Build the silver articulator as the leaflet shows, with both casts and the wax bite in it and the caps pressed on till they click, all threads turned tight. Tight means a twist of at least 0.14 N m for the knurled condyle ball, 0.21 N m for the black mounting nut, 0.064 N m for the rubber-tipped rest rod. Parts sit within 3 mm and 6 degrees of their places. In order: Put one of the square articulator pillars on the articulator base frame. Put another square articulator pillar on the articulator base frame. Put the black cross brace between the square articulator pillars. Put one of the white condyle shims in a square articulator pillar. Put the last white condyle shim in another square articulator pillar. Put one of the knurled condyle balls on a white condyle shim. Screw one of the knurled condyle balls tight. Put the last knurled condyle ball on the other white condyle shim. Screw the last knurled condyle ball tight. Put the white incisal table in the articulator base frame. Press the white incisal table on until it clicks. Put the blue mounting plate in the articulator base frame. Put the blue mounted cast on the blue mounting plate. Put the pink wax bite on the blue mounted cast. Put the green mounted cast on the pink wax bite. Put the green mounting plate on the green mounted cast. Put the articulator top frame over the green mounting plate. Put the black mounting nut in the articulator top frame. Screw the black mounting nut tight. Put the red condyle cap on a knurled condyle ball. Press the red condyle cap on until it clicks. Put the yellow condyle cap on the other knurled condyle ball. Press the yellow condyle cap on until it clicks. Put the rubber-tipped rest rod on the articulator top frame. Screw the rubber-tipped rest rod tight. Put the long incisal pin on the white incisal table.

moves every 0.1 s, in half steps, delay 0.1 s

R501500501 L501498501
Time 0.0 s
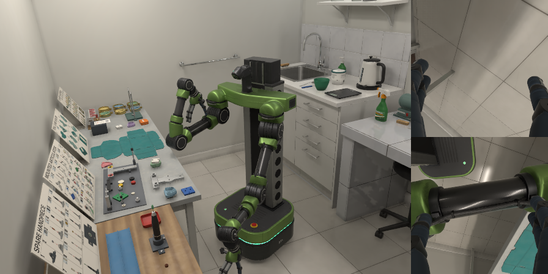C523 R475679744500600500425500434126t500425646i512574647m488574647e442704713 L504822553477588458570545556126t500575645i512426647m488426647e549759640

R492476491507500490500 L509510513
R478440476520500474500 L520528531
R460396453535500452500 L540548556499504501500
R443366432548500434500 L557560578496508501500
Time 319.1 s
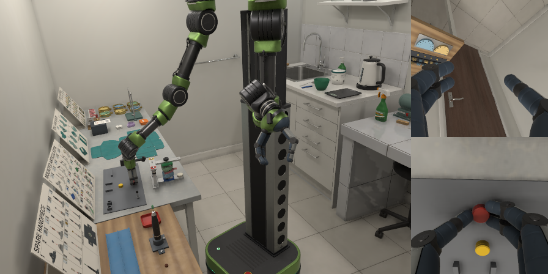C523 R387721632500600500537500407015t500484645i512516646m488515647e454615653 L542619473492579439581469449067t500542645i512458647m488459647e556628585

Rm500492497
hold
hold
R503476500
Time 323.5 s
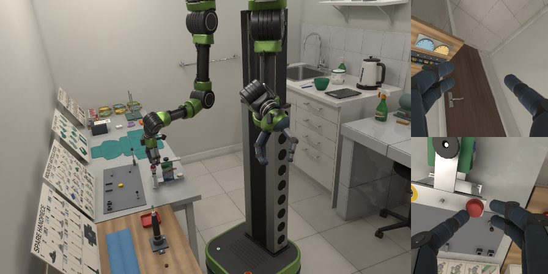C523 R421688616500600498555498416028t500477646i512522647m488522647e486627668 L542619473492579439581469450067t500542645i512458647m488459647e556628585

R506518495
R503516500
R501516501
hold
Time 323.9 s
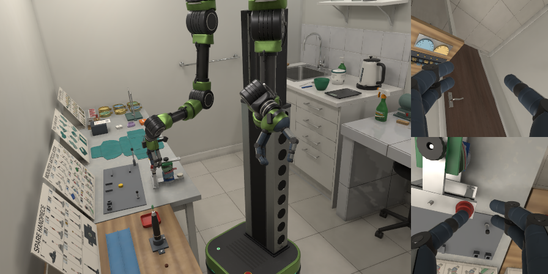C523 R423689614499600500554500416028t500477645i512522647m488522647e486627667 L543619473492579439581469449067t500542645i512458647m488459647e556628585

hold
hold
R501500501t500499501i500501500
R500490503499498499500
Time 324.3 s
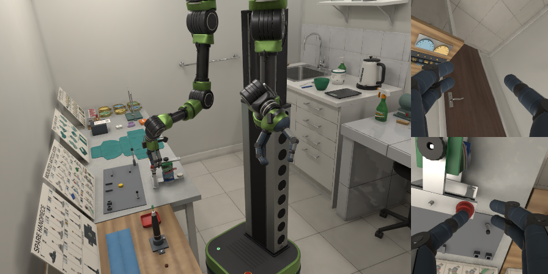C523 R422689614499600501554501416028t500477645i512522647m488522647e485627667 L543619473492579439581469449067t500542645i512458647m488459647e556628584

R487478507499488499500
R467470511499476499500
R438476519499464499500
R411488524500456500500
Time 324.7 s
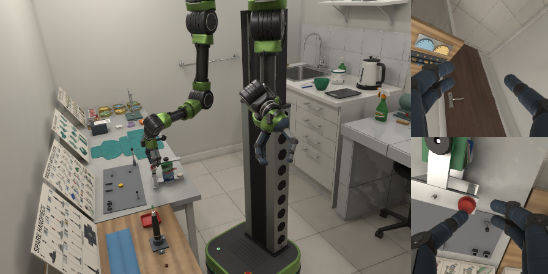C523 R419686615500600500561500421029t500476646i512523647m488522647e485627667 L542619473492579439581469449067t500542645i512458647m488459647e556628584

R387506530499450501500
R374520534499448501500
R370534535499446501500
R371544534500448503500
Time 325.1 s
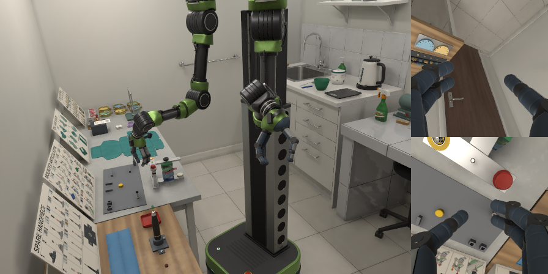C523 R400688619501600500581499442029t500476646i512523647m488522647e478626665 L542619473492579439581469449067t500542645i512458647m488459647e556628584

R377558531500450503500
R385572532500452503500
R405586527500456503500
R424596521498460504500
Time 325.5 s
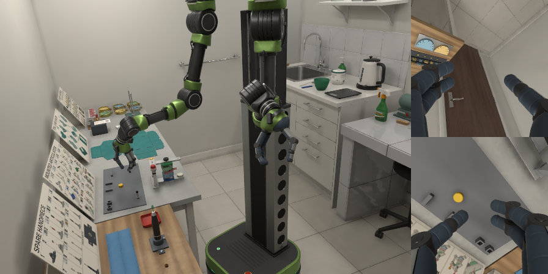C523 R380698624501600500595499468029t500476646i512523647m488522647e466622662 L542619473492579439581469449067t500542645i512458647m488459647e556628585

R453592514498470504500
R474580507497480503500
R493552504499490501500
hold
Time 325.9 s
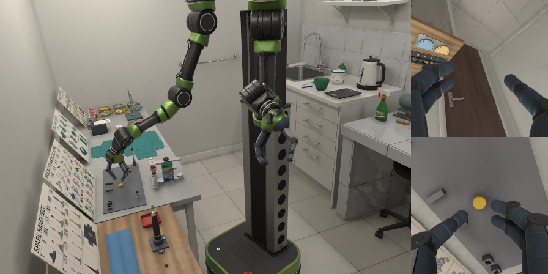C523 R371713626501600500599499484029t500476646i512523647m488522647e457618659 L542619473492579439581469449067t500542645i512458647m488459647e556628585

hold
hold
hold
hold
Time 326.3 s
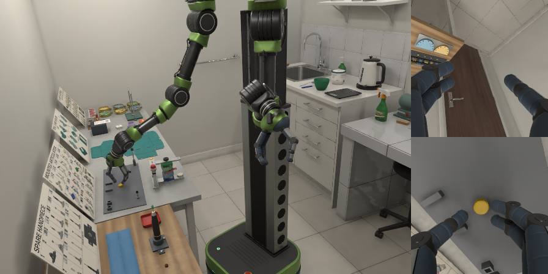C523 R371715626500600500599500485029t500476646i512523647m488522647e456618659 L542619473492579439581469449067t500542645i512458647m488459647e556628585

hold
hold
R503498500
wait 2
R503506500
R503516500
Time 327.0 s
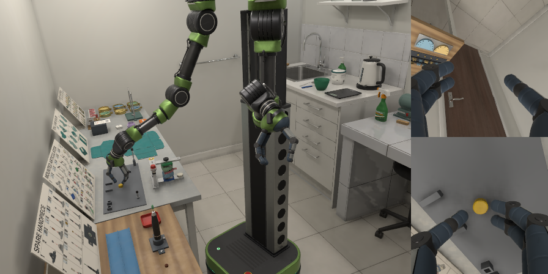C523 R372715626500600500599500485029t500476646i512523647m488522647e456618658 L542619473492579439581469449067t500542645i512458647m488459647e556628585

R503524500
R501526501
R501522501
R501516501
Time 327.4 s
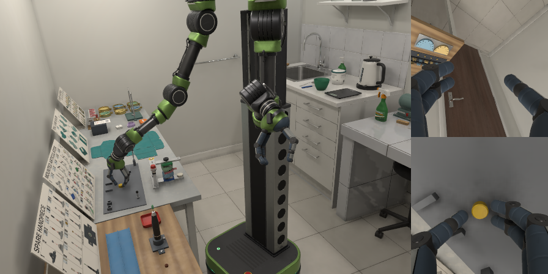C523 R372720626500600500599500485029t500476646i512523647m488522647e453616657 L542619473492579439581469449067t500542645i512458647m488459647e556628585

hold
R501502501
hold
hold
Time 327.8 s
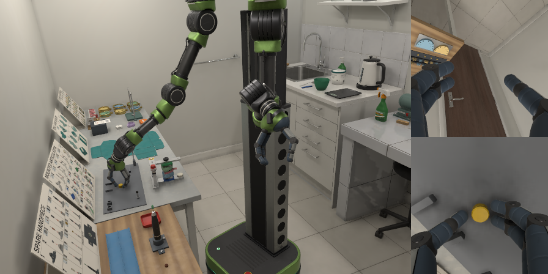C523 R372721626500600500599500485029t500476646i512523647m488522647e452615656 L542619473492579439581469449067t500542645i512458647m488459647e556628585

Rm500500499
hold
Rt500505500i500494500m500494500
Rm500496500
Rt500505500m500496500
R504502502t500506500i500494500m500495500
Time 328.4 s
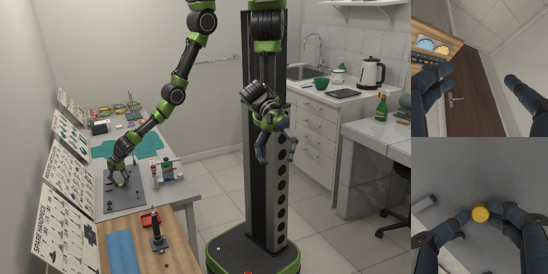C523 R372721626500600500599500485021t500480646i512518647m488518647e452615656 L542619473492579439581469449067t500542645i512458647m488459647e556628585

Rt500505500i500494500m500495500
R504500502t500501500i500497500m500495500
Rt500503499i500498499m500499499
Rt500506497i500496498m500497498
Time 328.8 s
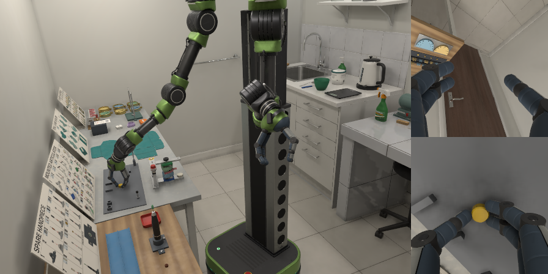C523 R372721626500600500599500485017t500481646i512516647m488515647e452615656 L542619473492579439581469449067t500542645i512458647m488459647e556628585

R501500501t500510496i500494497m500496498
Rt500510496i500493497m500494498
Rt500509497
hold
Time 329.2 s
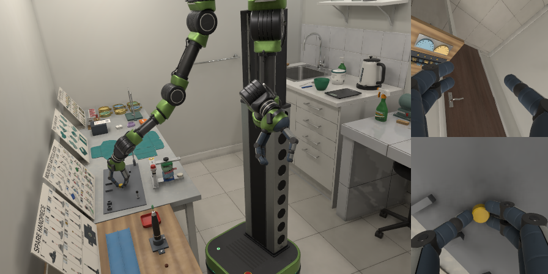C523 R372721626500600500599500485015t500483645i512516646m488515646e452615656 L542619473492579439581469449067t500542645i512458647m488459647e556628585

hold
R503472503
R507442505500504500500
R519410509500506500500
R539390516500510500500
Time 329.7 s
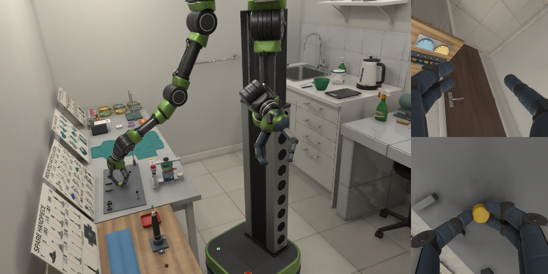C523 R372716626500600500599500484015t500483645i512516646m488516646e459619660 L542619473492579439581469449067t500542645i512458647m488459647e556628585

R568382527500514500500
R595384538500518500500
R615402549500522500500
R629420555501524499500
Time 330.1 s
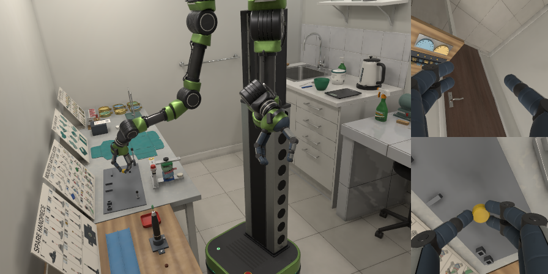C523 R383696631499600500597501476015t500483645i512516646m488516646e478626669 L542619473492579439581469450067t500542645i512458647m488459647e556628585

R636442557501526499500
R633464557500526497500
R611490547500524497500
R582512536501520499500
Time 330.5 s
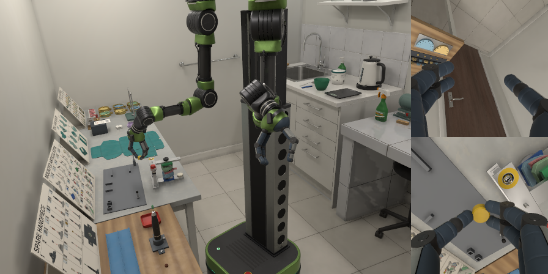C523 R405687640499600500592501462015t500483645i512516646m488516646e497628680 L542619473492579439581469450067t500542645i512458647m488459647e556628585

R547516522
R521510511500506500500
R507504505
hold
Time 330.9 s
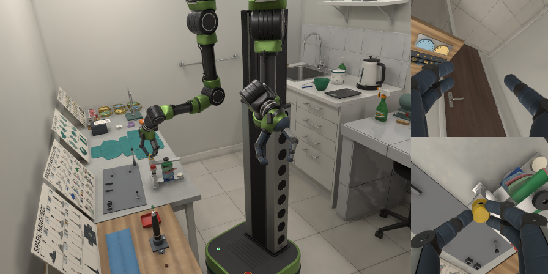C523 R413689643499600500589501455015t500483645i512516646m488516646e501628683 L542619473492579439581469449067t500542645i512458647m488459647e556628584

R503500503
hold
hold
R501500501
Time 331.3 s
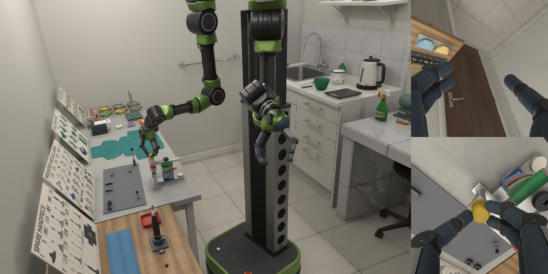C523 R413689643499600500589501455015t500483645i512516646m488516646e502628683 L542619473492579439581469449067t500542645i512458647m488459647e556628584

R500502500499500496500
R499506501496502493500
R499508501496502493500
R500510503
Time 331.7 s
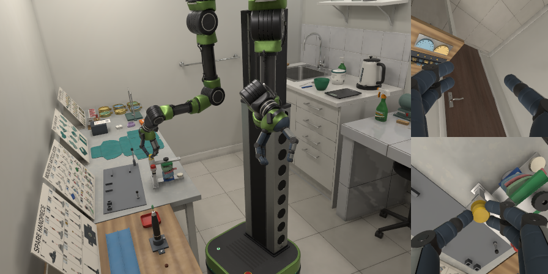C523 R413690643502600499589498455015t500483645i512516646m488516646e501628682 L542619473492579439581469449067t500542645i512458647m488459647e556628584

R501510501
R501510501
Rt500507498m500493498
hold
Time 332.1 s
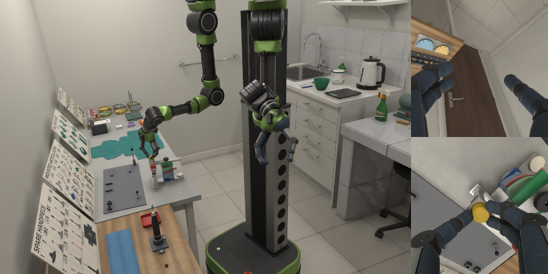C523 R413692643503600498589496454015t500483645i512516646m488516646e500628682 L542619473492579439581469449067t500542645i512458647m488459647e556628584

hold
Rt500506498i500494498m500495498
R501498501t500502499i500498499m500498499
R501496501t500499500i500501500m500501500
R501492501t500498500i500502500m500502500
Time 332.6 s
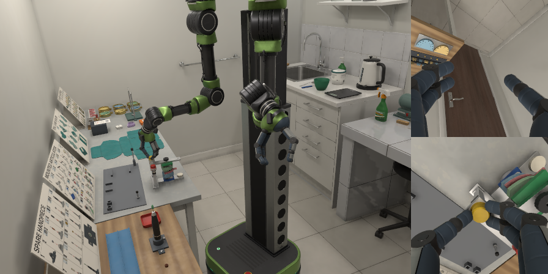C523 R413692643503600498589496454016t500482645i512516646m488516646e500628682 L542619473492579439581469449067t500542645i512458647m488459647e556628584

R501480501t500497500i500504500m500504500
R506470500t500496500i500504500m500504500
R524476491503500503500t500497500
R540488482504500507500i500503500m500503500
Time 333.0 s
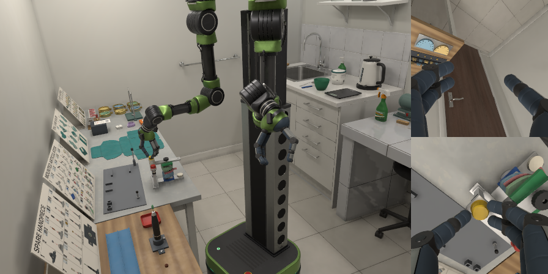C523 R414689643503600498589496454024t500479645i512520646m488519646e501628682 L542619473492579439581469449067t500542645i512458647m488459647e556628584

R539504483t500499500
R524514491
R509518498
R501516501
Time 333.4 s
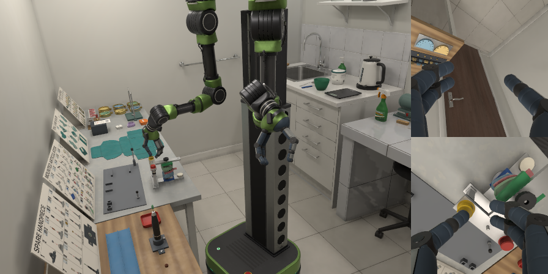C523 R419689641500600500589500454027t500478645i512522646m488521646e503627685 L542619473492579439581469450067t500542645i512458647m488459647e556628584

R501516501
Rt500499501
hold
hold
